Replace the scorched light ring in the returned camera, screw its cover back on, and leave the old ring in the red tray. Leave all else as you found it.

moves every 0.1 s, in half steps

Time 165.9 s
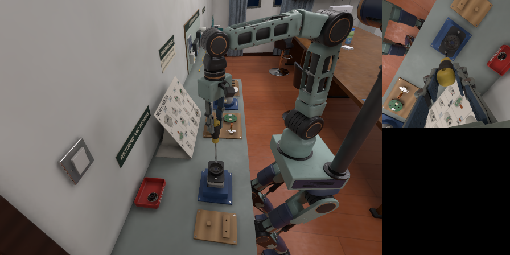C538 R512603392500600500431500428031e597534412

R498500496500384500500
R498500496498386500500
R500500496498386500500
R500500496500388500500
R502498496500386502500
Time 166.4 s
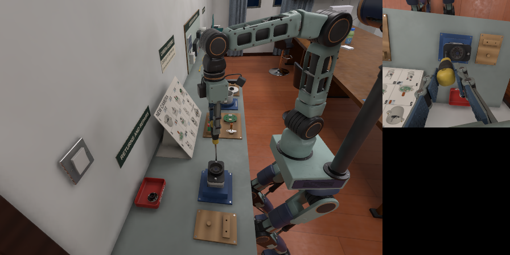C538 R512603391500600500531500405031e597534412

R502498496498384500500
R502500496498386500500
R502500496500386500500
R504500498500386500500
R506500500498384500500
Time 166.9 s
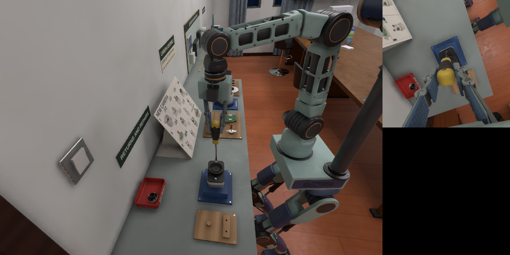C538 R512603390500600500598500482031e597534412

R504500500498386500500
R504500500500386502500
R504504502500384502500
R504508502500394500500
R502512502500432500500
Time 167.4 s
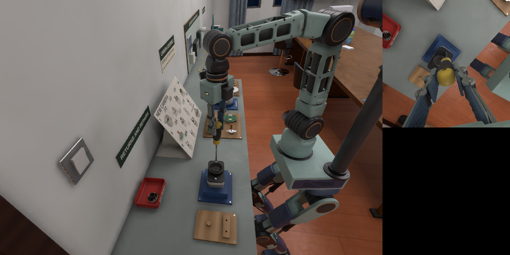C538 R513604390500600500565500576031e598534413

R502512500500476500500
hold
R500504500
hold
hold
R496504500500548500500
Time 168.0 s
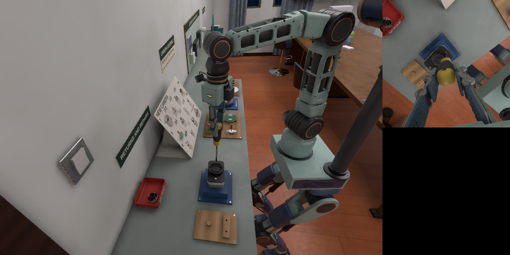C538 R514605390500600500556500583031e599534413

R494504498500596500500
R494504498500614500500
R494504498500616500500
R494504500500618500500
R494504500500618500500
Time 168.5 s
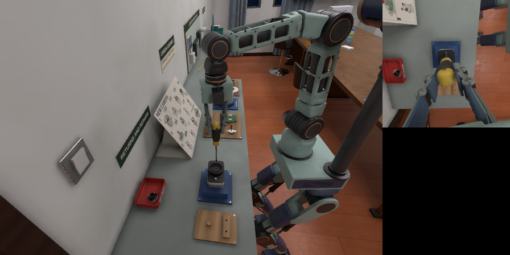C538 R512605390500600500600500499031e597534412

R496504500500616500500
R496504502502616502500
R496504502500618502500
R496504504500618500500
R496504504500618500500
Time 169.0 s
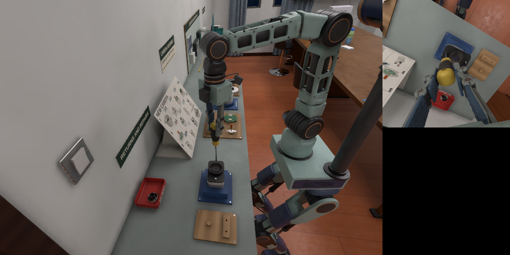C538 R512605390500600500547500412031e596534412

R498504504502616500500
R500504504502618502500
R502504504500618502500
R502504504500614502500
R502504504500616500500
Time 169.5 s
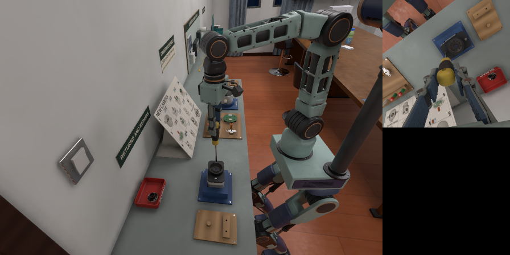C538 R512605392500600500446500416031e597534412

R502504502500618500500
R502504500502618500500
R504504500502618500500
R504504500500618500500
R504504500500616502500
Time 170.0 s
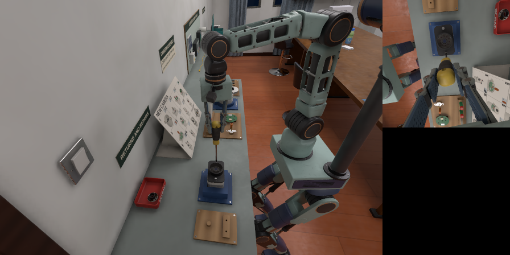C538 R513605392500600500400500507031e598534413

R502502498502610500500
R500494498502568500500
R500486500500518502500
R500486502498458502500
R498494502498410500500
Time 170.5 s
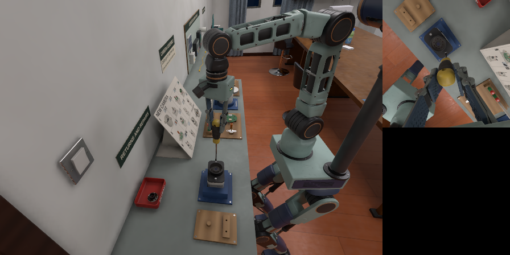C538 R513603392500600500410500544031e599534413

R494500500500388500500
R494500500500386500500
R496500500500384500500
R496500500498386500500
R496500498498386500500
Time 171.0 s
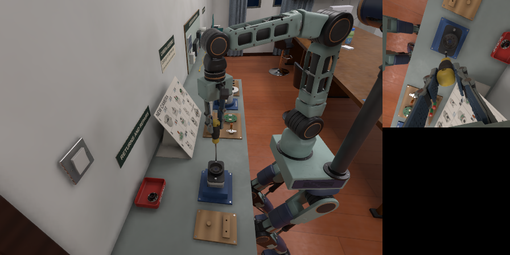C538 R512603392500600500418500443031e597534412

R496500496500386500500
R498500496500388500500
R498498496498388500500
R500498496498386500500
R500500496498384500500
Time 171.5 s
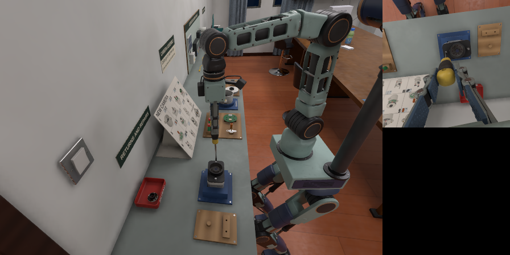C538 R511603391500600500510500401031e596534412

R502500496500386502500
R502500496500388502500
R502498496500386500500
R502500496500384500500
R504500498498384500500
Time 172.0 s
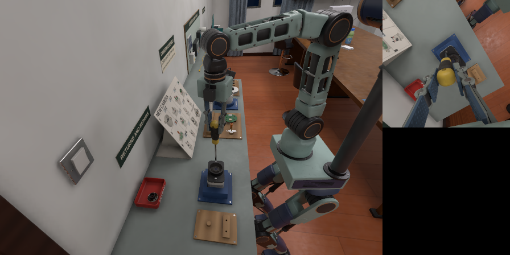C538 R512603390500600500592500462031e597534412

R506500498498388500500
R504500500500388500500
R504500500500386500500
R504504502500384500500
R504508504498396500500
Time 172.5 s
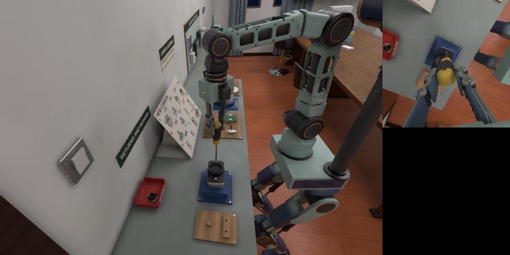C538 R513604390500600500578500562031e598534412

R502512502500434500500
R500510500500476500500
R500506500
R500504500
hold
